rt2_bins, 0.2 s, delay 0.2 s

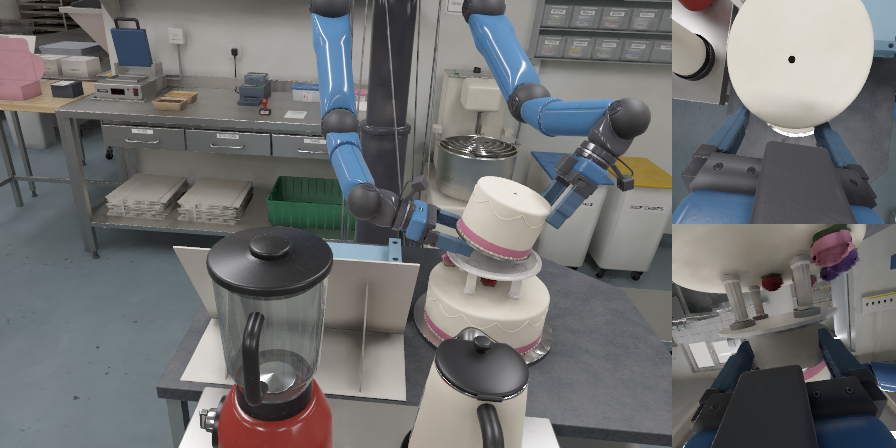R 681 44 210, 25 94 -25, -97 26 1, 94. L 719 186 280, 7 -53 -85, -96 20 -20, 93. Base. Camera 1598 -310 696, -89 8 -44, 7 100 3

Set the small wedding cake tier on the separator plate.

0 128 128 128 128 128 128 0 128 128 128 128 128 128 4 128 128 128
